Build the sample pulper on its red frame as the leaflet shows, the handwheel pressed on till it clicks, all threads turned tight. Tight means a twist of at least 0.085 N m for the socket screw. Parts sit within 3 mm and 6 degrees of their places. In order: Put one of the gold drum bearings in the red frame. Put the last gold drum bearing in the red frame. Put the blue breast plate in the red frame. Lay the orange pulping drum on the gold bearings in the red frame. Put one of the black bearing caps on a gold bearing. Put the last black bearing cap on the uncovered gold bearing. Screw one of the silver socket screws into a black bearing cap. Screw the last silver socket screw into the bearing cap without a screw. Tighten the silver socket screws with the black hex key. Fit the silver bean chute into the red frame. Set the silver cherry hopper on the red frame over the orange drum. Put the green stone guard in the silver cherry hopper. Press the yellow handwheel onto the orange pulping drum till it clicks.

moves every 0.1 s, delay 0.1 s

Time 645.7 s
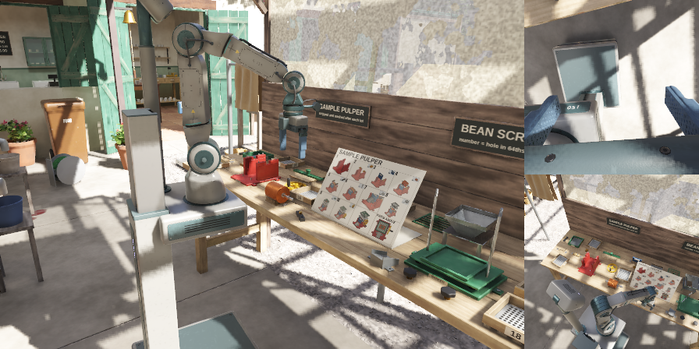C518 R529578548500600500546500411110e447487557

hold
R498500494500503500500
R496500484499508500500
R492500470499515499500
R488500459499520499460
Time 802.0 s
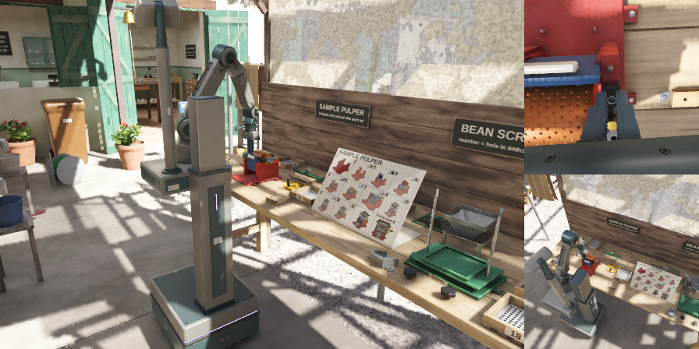C518 R487631746500600500438500579009e458500705

R500500500500525500500
R500500500500541500500
R500500500500553500500
R500500500500559500500
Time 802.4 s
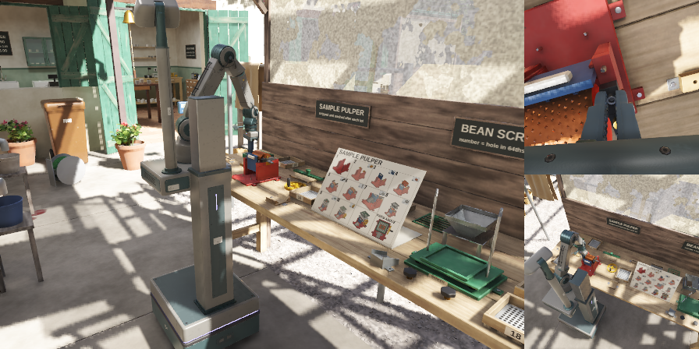C518 R487631746500600500468500595009e456499707

R500500500500560500500
R500500501500560500500
R500500501500561500500
R500500501500561500500
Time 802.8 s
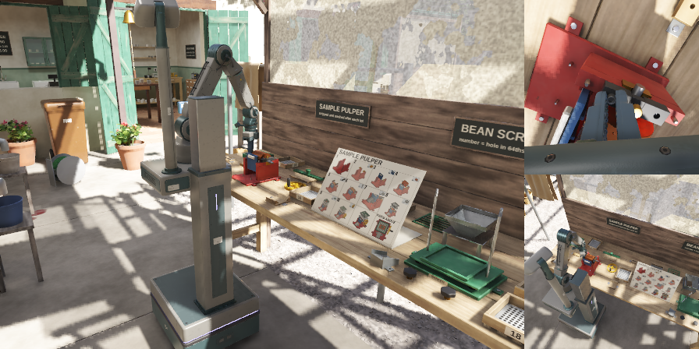C518 R487631746500600500551500586009e452498712

R500500501500560500500
R501501501500560500500
R501501501500560500500
R501501502500560500500
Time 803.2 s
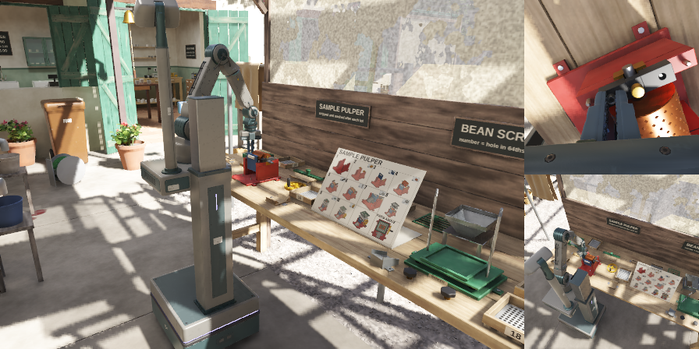C518 R487631745500600500600500506009e446498719

R501501502500560500500
R501501502500561500500
R502501501500561500500
R502501501500560499500
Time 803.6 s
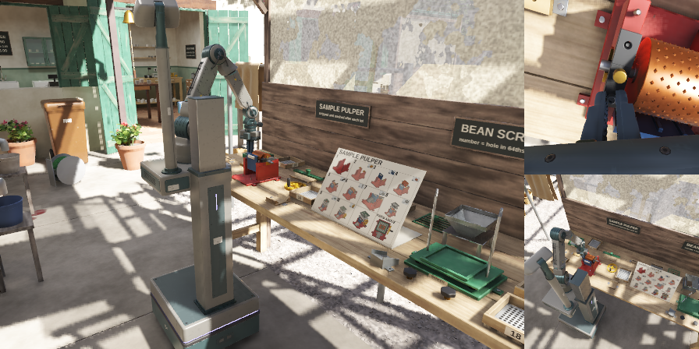C518 R487631745499600499577500436009e443499723

R502501501500560499500
R502501501500561499500
R502501501500561500500
R502501501500560500500
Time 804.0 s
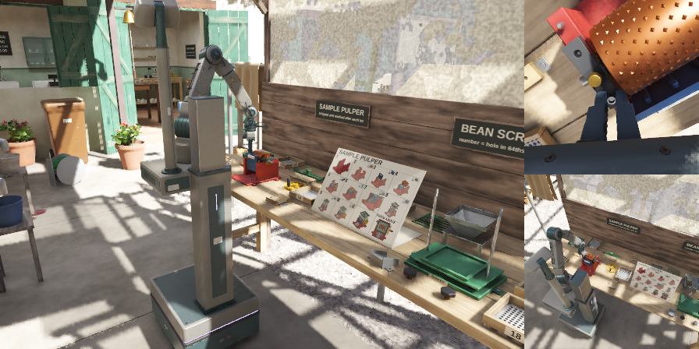C518 R486631746499600500501500400009e438500730

R502501500500560499500
R502501500500560499500
R502501500499561500500
R502501500499561500500
